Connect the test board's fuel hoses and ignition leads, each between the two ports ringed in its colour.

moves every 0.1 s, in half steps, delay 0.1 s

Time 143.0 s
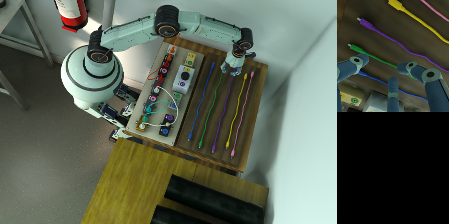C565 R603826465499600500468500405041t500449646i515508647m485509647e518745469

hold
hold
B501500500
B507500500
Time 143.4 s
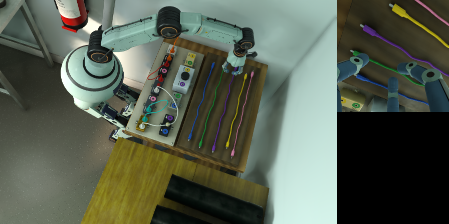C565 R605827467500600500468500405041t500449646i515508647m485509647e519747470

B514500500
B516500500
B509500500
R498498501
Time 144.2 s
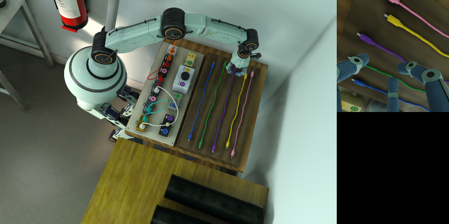C565 R610827465500600500468500405041t500449646i515508647m485509647e524747468

hold
R523506501496500495500
R548514502495500489500
R570522504492500486500
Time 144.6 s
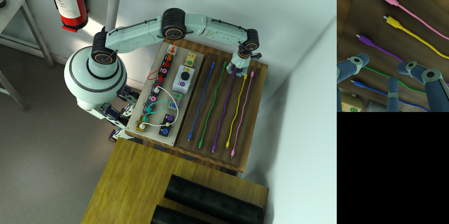C565 R612827465502600499468499405041t500449646i515508647m485509647e525748468

R581524503491500482500
R577524503491500482500
R566520502491500484500
R548514502495500489500
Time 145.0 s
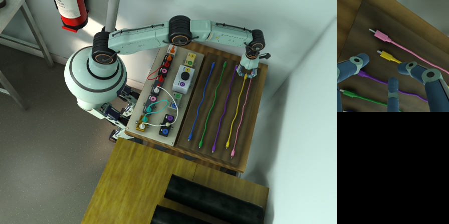C565 R628832466513599493468498405041t500449646i515508647m485509647e533761471

R534508502497500492500
R520504500498500494500
hold
R503500500
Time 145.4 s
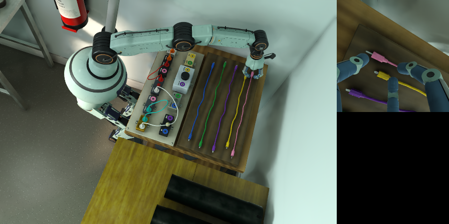C565 R636834466519598490468497405041t500449646i515508647m485509647e537771472

R502500499
hold
R500500500
R500502500
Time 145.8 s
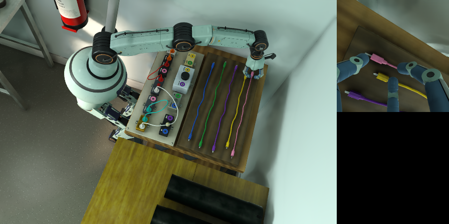C565 R636834466519598490468497405041t500449646i515508647m485509647e537772472

R503516500499498498500
R504528499
R503528500
R500522500
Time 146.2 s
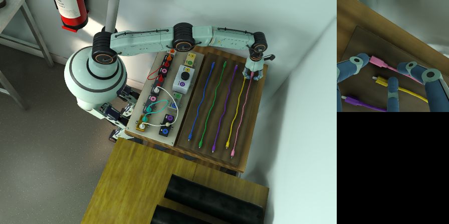C565 R637838466520597490469497405041t500449646i515508647m485509647e537772472

R501516502
R501512502
R501510502t500501501
R500508503
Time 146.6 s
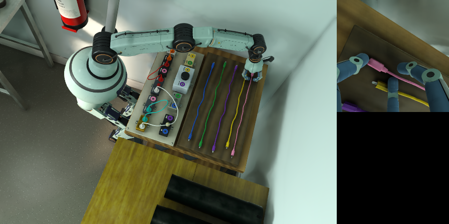C565 R637841466520597490469497405041t500449646i515508647m485509647e537773472

Rt500502501
Rt500503501m498499500
Rt500503500m497498500
Rt500502499m497498500
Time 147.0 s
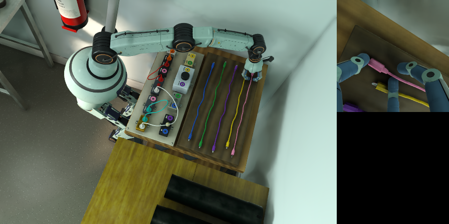C565 R637842467520597490469497405040t500450647i515508647m485509647e537773472

R502506499t500501498
hold
Rt500499499m499501501
R500504500t500498500i496498500m504500500
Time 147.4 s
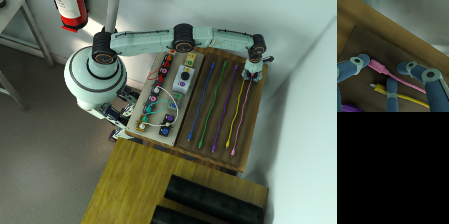C565 R637842467520597490469497405040t500450646i515508647m485507646e538774472

Rt500498501i497499500
Rt500499502i497498500m504501500
Rt500501502i496498499
Rt500502502m502500500
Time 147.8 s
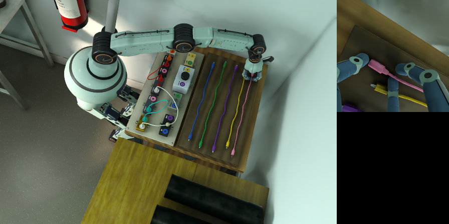C565 R637842467520597490469497405036t500449647i512507647m489508646e538774472

hold
Rt500502500
Rt500502499
Rt500500498
Rt500498498
Rt500498498
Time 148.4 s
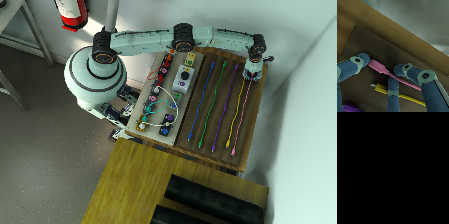C565 R637842467520597490469497405033t500450646i509505646m490507646e538774472

hold
Rt500500501
R500502500502498499500t500505502m501498501
R499500496532488499500t500506501
R497498490569476496500
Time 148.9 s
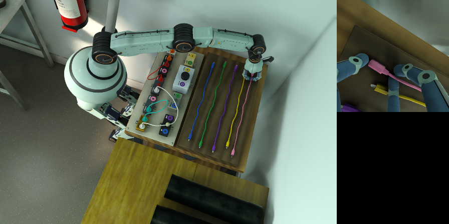C565 R637842467521597491469498405033t500449646i509505646m491507646e537773472

R498494484584466486500t500505500
R498494484584460473500t500505500
R498494487572458460500
R498498487559458449500t500505500
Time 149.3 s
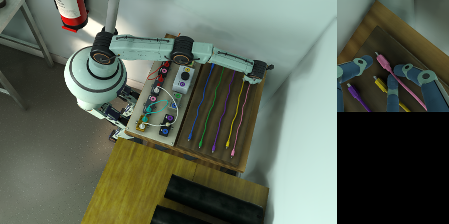C565 R636841466524585547493550413027t500456646i509505646m491505647e537778455

R497498490545466450500t500504500
R498500494536476454500t500504500
R499500496522486472500t500504500
R499500498509494489500t500504500
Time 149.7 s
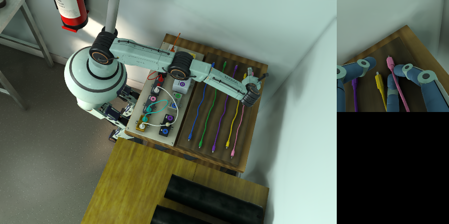C565 R636840465532553579533571438023t500461646i509505646m491505647e536788444

Rt500504500
Rt500504500
Rt500504500
Rt500504500
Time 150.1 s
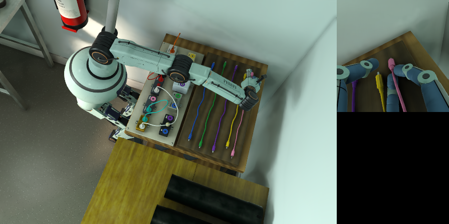C565 R636840465532548581539572442020t500467646i509505646m492504646e536791443

Rt500504500
Rt500504500
Rt500504500
Rt500505500
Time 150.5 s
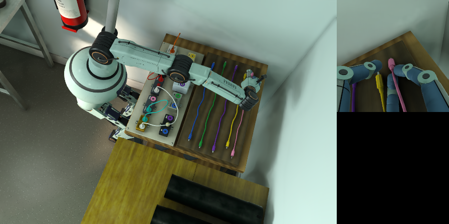C565 R636840465532548582538572442016t500472646i509505646m492504646e536791443

R500498500t500505500
Rt500505500
R500494500t500505500
R500490500t500505500
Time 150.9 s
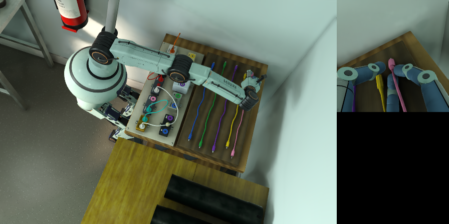C565 R636840465532548582538572442012t500479646i509505646m491505647e536791443

R500478500t500505500
R500470500t500505500
R500476500t500505500
Rt500505500
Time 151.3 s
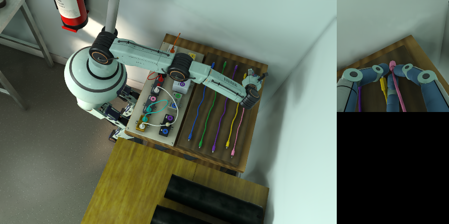C565 R636835465532548581539572442008t500485646i509505646m491505647e535788443

Rt500505500
Rt500502499i496498498m505497498
R498498501t500503500i498498500m503498500
R481484501492500503500t500504500i497498500m504498500
